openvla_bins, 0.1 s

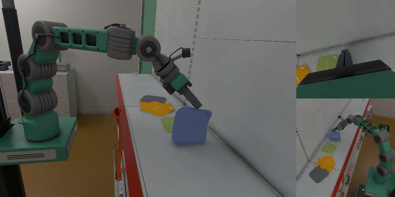R 170 20 624, 66 65 37, 19 33 -92, 2. Camera 1417, 6 -94 -33

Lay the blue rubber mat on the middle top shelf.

130 141 121 128 128 128 8
